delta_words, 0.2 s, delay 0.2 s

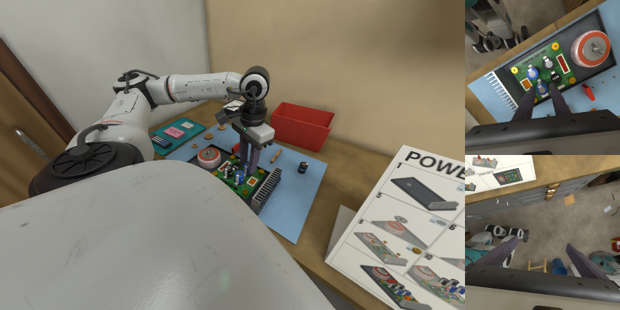R 396 223 -324, 0 100 0, 54 0 -84, 128. L 52 371 363, 0 100 0, -54 0 84, 38. Base. Head 58 42. Camera 440, 0 67 74, 100 0 0

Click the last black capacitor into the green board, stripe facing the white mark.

R right 0 L right 27 up 39 away 3 cw 3 B500500500 E499500
